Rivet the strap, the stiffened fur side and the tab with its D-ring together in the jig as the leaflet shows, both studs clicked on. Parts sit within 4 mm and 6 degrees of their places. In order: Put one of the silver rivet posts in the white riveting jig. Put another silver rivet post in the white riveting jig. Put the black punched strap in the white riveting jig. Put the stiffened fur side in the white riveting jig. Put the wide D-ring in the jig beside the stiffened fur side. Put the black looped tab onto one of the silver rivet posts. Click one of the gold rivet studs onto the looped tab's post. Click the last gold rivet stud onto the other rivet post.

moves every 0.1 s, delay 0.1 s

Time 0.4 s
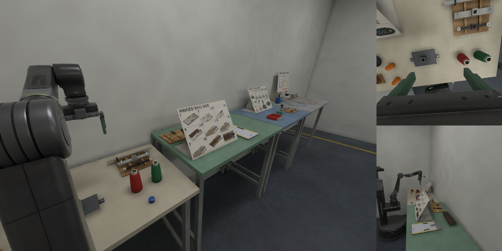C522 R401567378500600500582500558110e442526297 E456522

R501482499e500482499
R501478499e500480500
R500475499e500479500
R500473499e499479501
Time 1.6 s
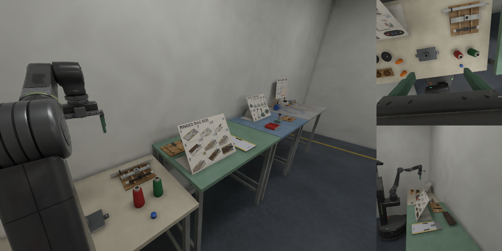C522 R401566378500600500582500558110e442526297 E456522

R501478499e500479500
R501479499e500479500
R501480499e500479499
R500479498e500479499
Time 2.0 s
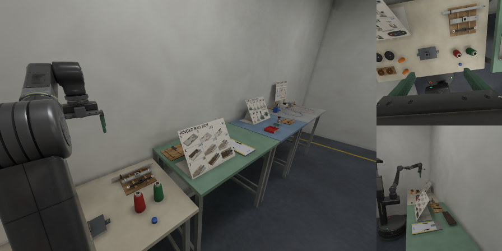C522 R401566378500600500582500558110e442526297 E456522

R500478498e500479499
R501478499e500479500
R501478499e500479500
R501478499e500479500
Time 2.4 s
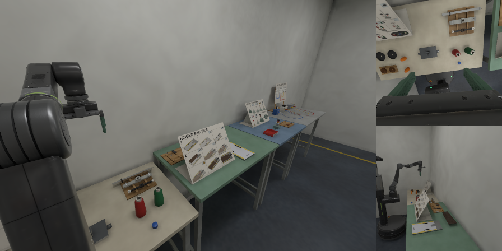C522 R401566378500600500582500558110e442526297 E456522

R500479499e500479500
R500478499e500479500
R501478499e500479500
R501479498e500479499
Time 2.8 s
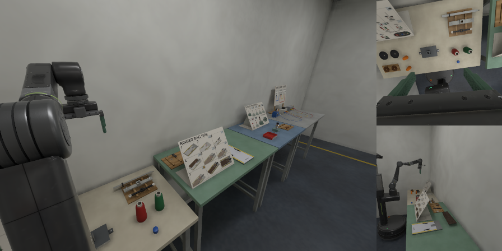C522 R401566378500600500582500558110e442526297 E456522

R501479498e500479499
R500479499e500479500
R500480499e500479500
R501483499e501479499
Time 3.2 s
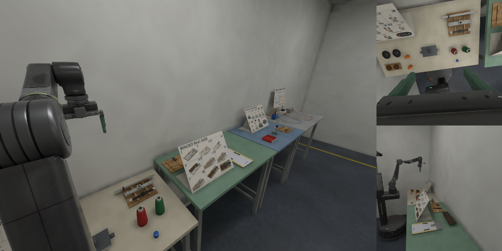C522 R401566378500600500582500558110e442527297 E456522

R501486498e501481499
R501490498e501487499
hold
hold
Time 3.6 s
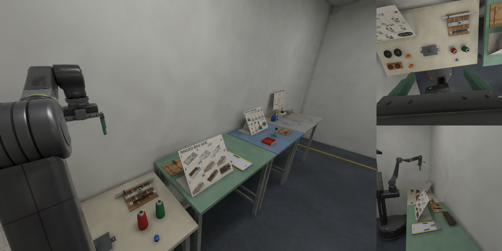C522 R401568378500600500582500558110e442526297 E456522

hold
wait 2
E506505
E527523
E558550
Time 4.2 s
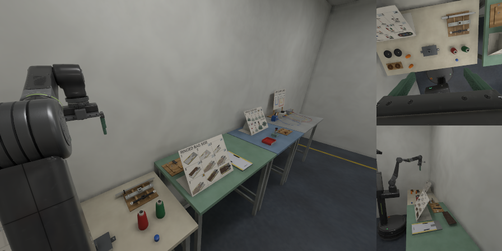C524 R406567381500600500583500555110e444525298 E458523

E587574
E600585
E590577
E561552
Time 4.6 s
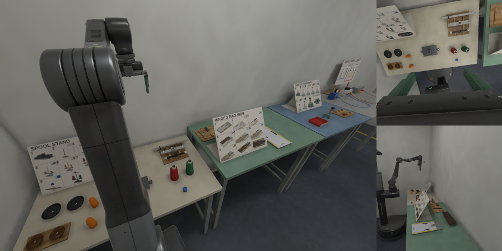C540 R462560406500600500597500525110e471518316 E477539

hold
R500499499
hold
hold
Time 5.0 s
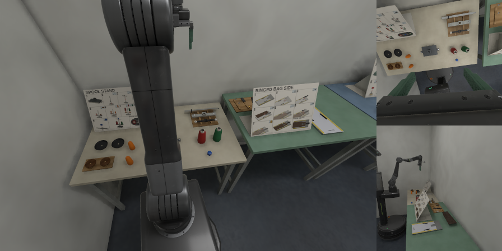C547 R491557412500600500600500509110e485515321 E486547

hold
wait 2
B500496500
B500490499
B499481498
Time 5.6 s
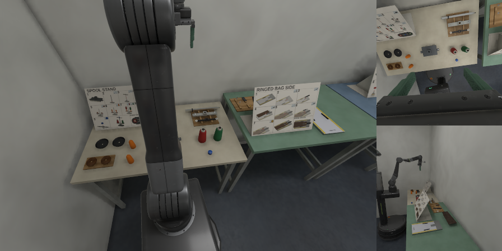C547 R491557412500600500600500509110e486515321 E486547

B499473497
B499465496
B499458495
B498452495
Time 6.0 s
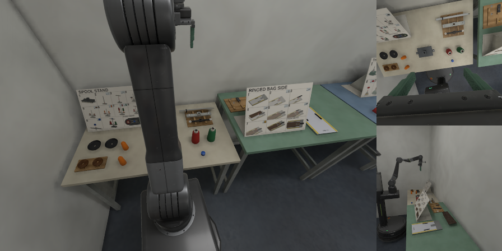C547 R491557412500600500600500509110e486515321 E486547

B498446494
B498441493
B498436493
B498433493
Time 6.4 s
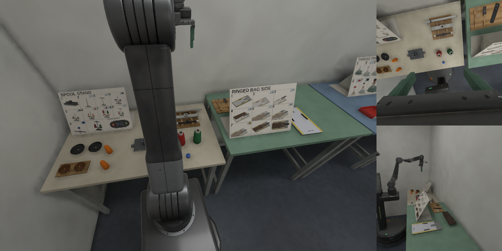C547 R491557412500600500600500509110e482515320 E486547

B498430492
B497429492
B497428492
B497428492
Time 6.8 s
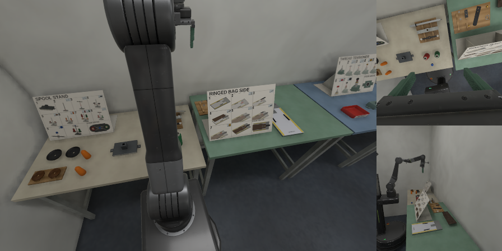C547 R491557412500600500600500509110e485515321 E486547

B498429492
B498431492
B498434493
B497438494
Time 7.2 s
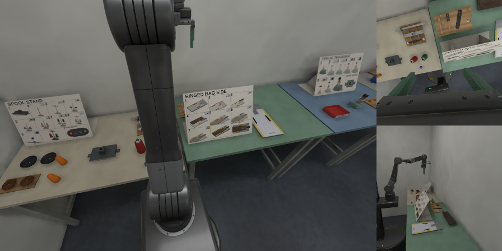C547 R491557412500600500600500509110e485516321 E486547

B498443494
B498449494
B499455495
B499462496
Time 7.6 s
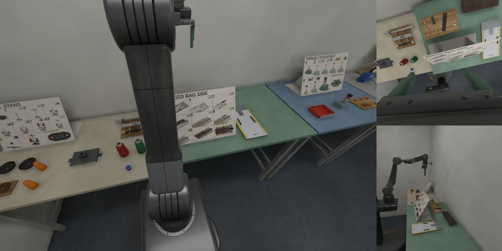C547 R491557412500600500600500509110e485516321 E486547

B499469496
B499477497
B499485498
B500493499
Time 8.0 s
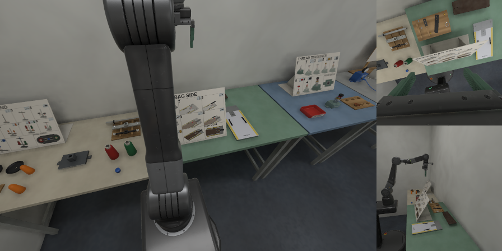C547 R490557412500600500600500509110e485515321 E486547

B502494500
B505487500
B509474500
B512462500
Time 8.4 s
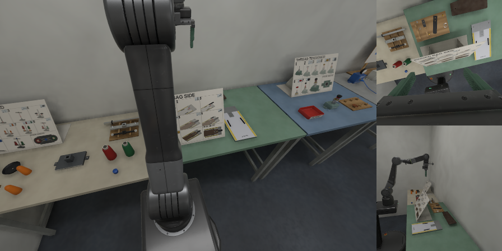C547 R491557412500600500600499509110e485515321 E486547

B516453500
B518446500
B520441500
B521439500
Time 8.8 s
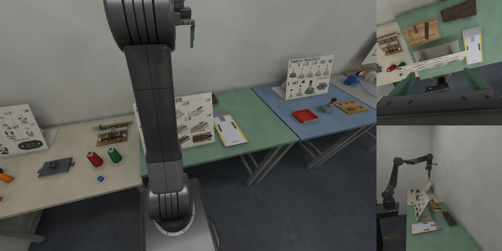C547 R491557412500600500600500509110e486515321 E486547

B521439500
B520441500
B518445500
B516451499
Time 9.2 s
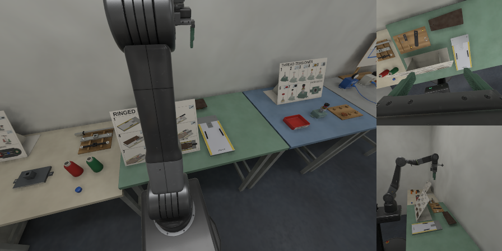C547 R491557412500600500600500509110e485515321 E486547

B513460499
B510471500
B506483500
hold
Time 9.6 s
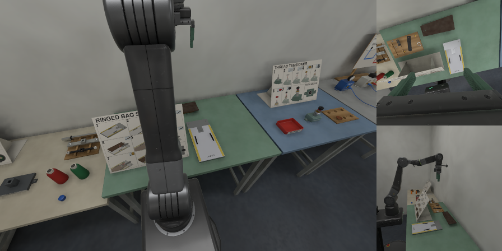C547 R490557412500600500600500509110e485515320 E486547

hold
hold
hold
hold
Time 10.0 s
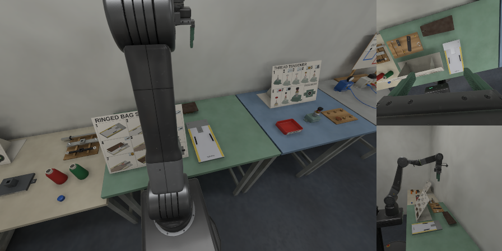C547 R491557412500600500600500509110e485515321 E486547

hold
hold
R483515498500499500500
R466532498500497500500
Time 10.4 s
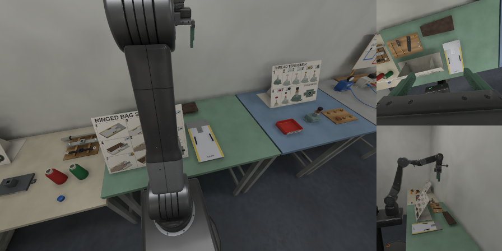C547 R486562412500600500599500510110e484515321 E486547

R458539497500496500500
R459538497500497500500
R460538497500497500500
R460539498501497500500
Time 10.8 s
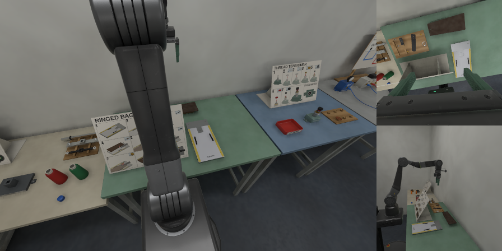C547 R471576411501600499599499515110e480515320 E486547

R460539498501497501500
R460538498500497501500
R460538498500497500500
R459538498500497500500
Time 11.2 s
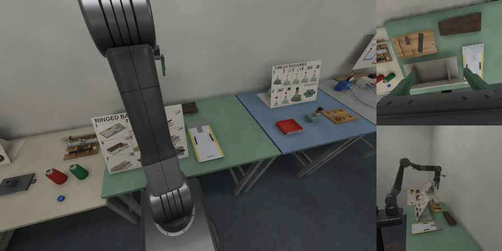C547 R451596411501600500598499520110e474517322 E486547

R460538497500497501500
R460538498501497501500
R460538498501497501500
R460538498500496500500
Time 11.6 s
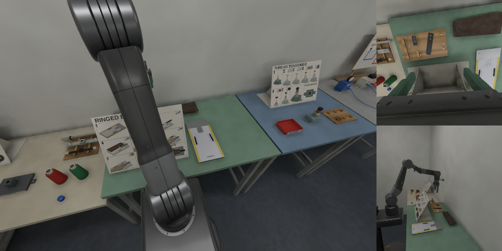C547 R436610410500600500597500524110e465521327 E486547

R462538497500496500500
R463536498500497501500
R469530498
R476523498
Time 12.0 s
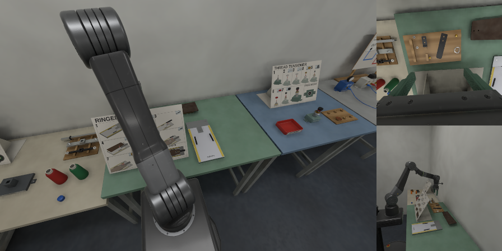C547 R420626409500600500596500528110e455528333 E486547

R487512498
R496503499
hold
hold
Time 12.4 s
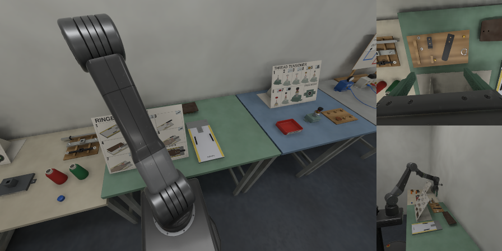C547 R417629409500600500596500528110e452529334 E486547

hold
hold
R502498498
hold
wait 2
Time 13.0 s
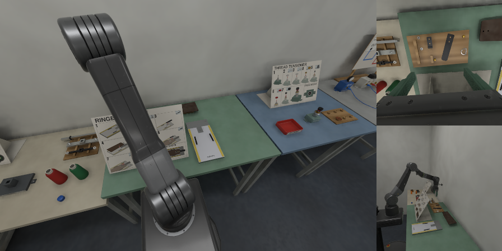C547 R417629409500600500596500528110e453529334 E486547

R489517506500503500478
R478534513500506500460
R472542517500508500460
R472540516501509500460
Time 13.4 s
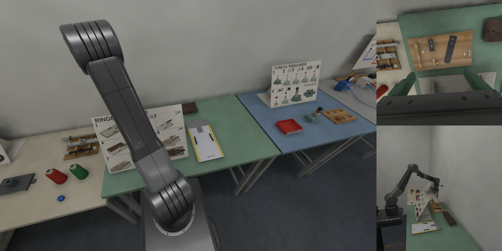C547 R409641413500600499598500521089e446537341 E486547

R472540515501509500460
R473540515500508500460
R473540515500508501460
R474538514501507501460
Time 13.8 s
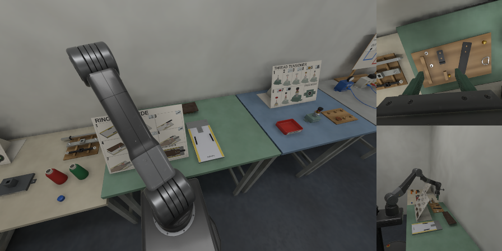C547 R397658420500600499600500508070e435553350 E486547

R479531512501505501500
R485523509501503500465
R492512505
hold
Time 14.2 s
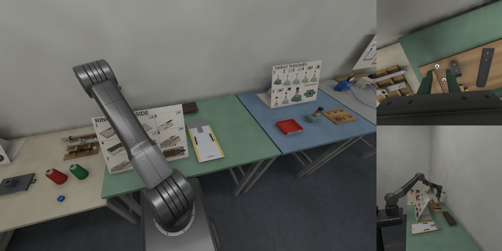C547 R390669424501600500600499503020e429564354 E486547

R501499500500500501500
hold
hold
hold
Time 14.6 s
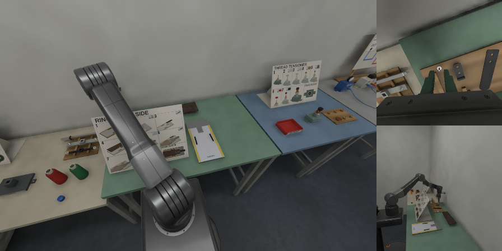C547 R389669424500600500600500503020e429564354 E486547

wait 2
R501508499
R501517499
R501521499
R501516499
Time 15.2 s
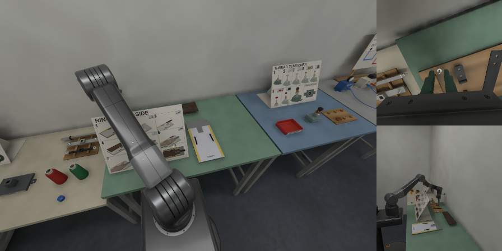C547 R389675424500600500600500503020e428567356 E486547

R501509499
hold
hold
R501498499500500500479
hold
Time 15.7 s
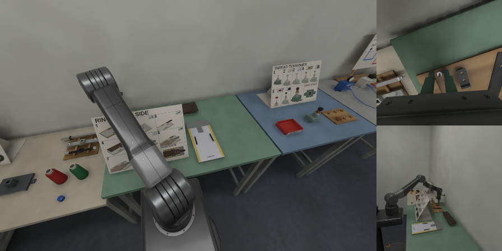C547 R389678424500600500600500503020e427568356 E486547

hold
hold
hold
hold
hold
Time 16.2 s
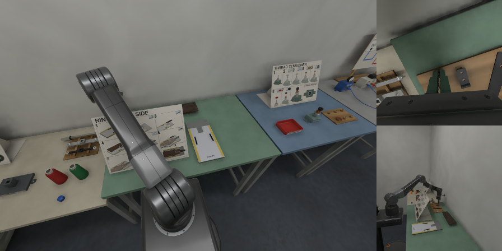C547 R389678424500600500600500503004e427568356 E486547

hold
R502484500
R505470500
R515470499
R528480498500499500500
R542490499500498500500
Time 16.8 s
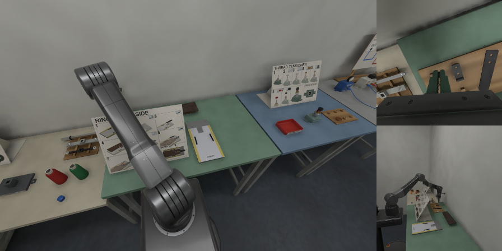C547 R393668424500600500600500503004e432560354 E486547

R552495499500498500500
R556499499500498500500
R556499498500498500500
R556499498
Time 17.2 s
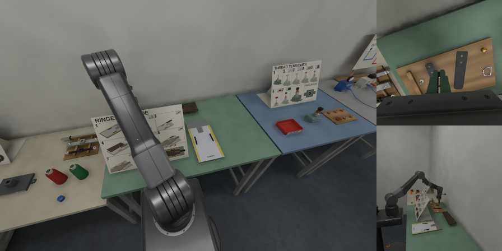C547 R415666424500600500600500506004e444551355 E486547

R557499498500498499500
R557499498
R556499499500498500500
R556499499500498500500
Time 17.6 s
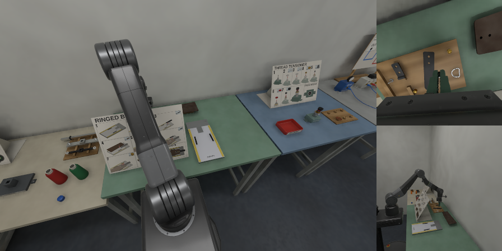C547 R439666424500600500600500509004e456545357 E486547

R556499499500498500500
R556499498500498499500
R556499498500498499500
R555499498
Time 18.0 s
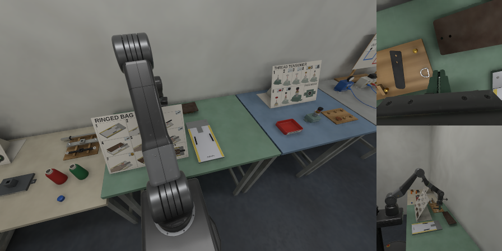C547 R465666424500600500599500512004e468542358 E486547

R555499498500498500500
R555499497
R554499494500498500500
R552499490500497499500
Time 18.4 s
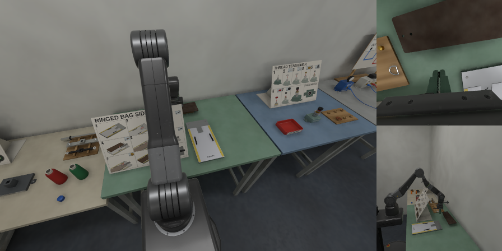C547 R486666424499600500599501514004e481541360 E486547

R549498484500497499500
R545498476500497499500
R542498470500496500500
R540497465500495500500
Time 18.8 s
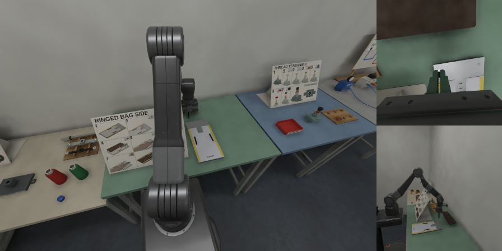C547 R509666415500600500598500520004e492537356 E486547

R537499463500495500500
R527504470500497499500
R517510480500498499500
R508509491
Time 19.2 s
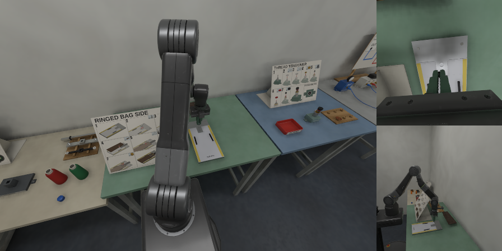C547 R521668403500600500597500525004e499534353 E486547

hold
hold
hold
hold
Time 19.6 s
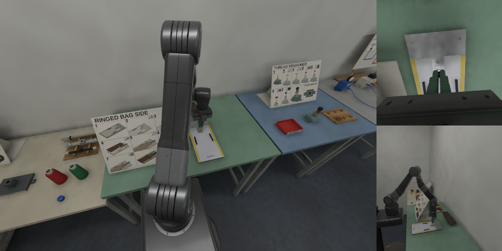C547 R522669402500600500597500526004e499535353 E486547

hold
hold
R498499498
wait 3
R499511500
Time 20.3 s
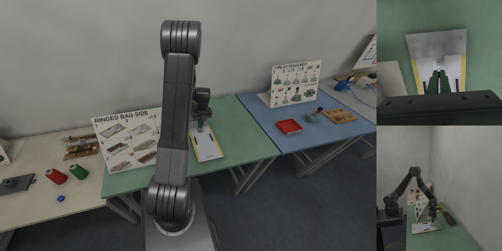C547 R521669402500600500597500526004e499535353 E486547

R499521500
R499520499
R499512499
R499507498
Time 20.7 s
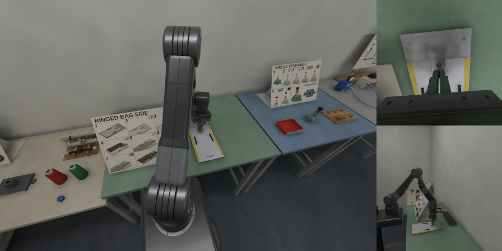C547 R521676402500600500597500526004e499539358 E486547

R499505499
hold
R500500499
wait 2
R500500499500500500510
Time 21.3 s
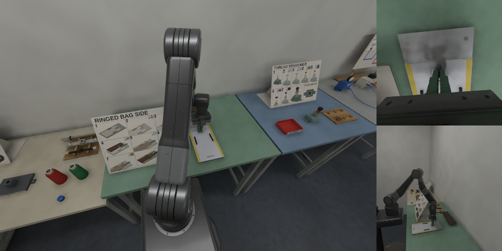C547 R521678402500600500597500526004e499540359 E486547

hold
hold
hold
R499499499
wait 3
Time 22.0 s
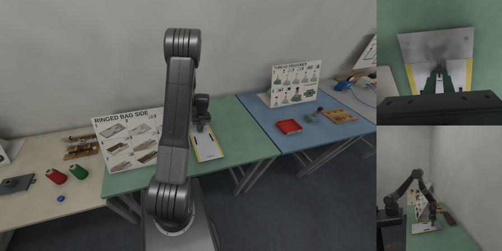C547 R521678402500600500597500526014e499540359 E486547

R499485499
R498471501
R490470507500499500500
R481480516500498500503
R471490525500498500500
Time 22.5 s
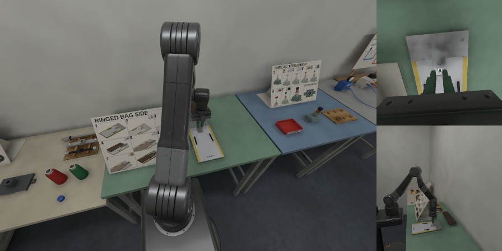C547 R518668405500600500596500527014e496535354 E486547

R464496531500498500500
R459499531500498500500
R457499528500498500500
R455499520501498500500
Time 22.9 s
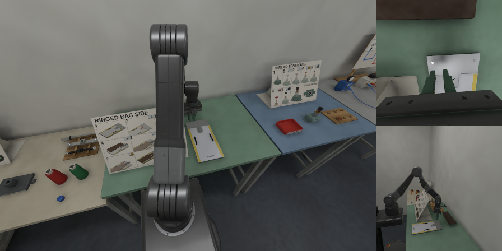C547 R503667417500600500596500529017e487539358 E486547

R453498514
R450498506
R449498501
R448498497
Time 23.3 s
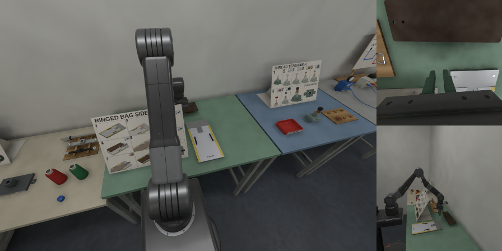C547 R482666422501600500595499531017e475540358 E486547

R447498495
R446499493
R447499493500500501503
R447498494
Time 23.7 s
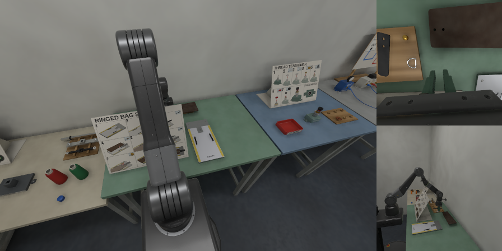C547 R457666420500600500595499531017e463541355 E486547

R447498494500501501500
R446498494
R447498494
R447498494
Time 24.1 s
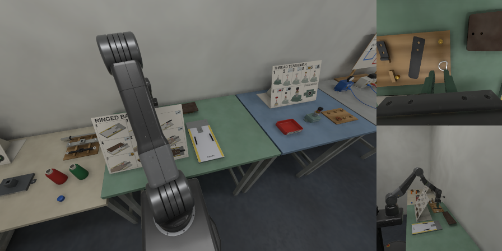C547 R434665417500600500595500530020e452543352 E486547

R447498494
R447498493500501500500
R448499494
R448499494
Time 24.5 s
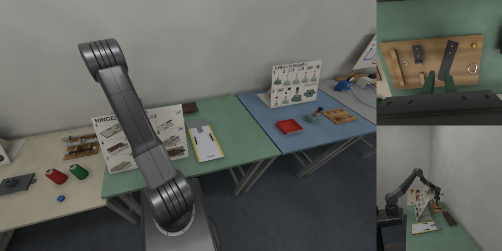C547 R414665415501600500596499529020e440547349 E486547

R451500494
R463505495
R477510497
R490508499
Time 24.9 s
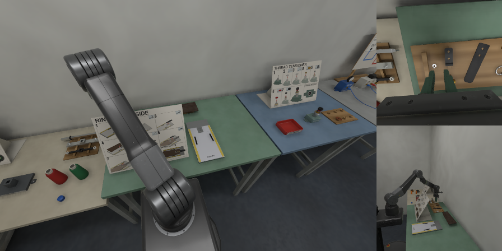C547 R395667412501600500596499529020e432553348 E486547

hold
hold
hold
hold
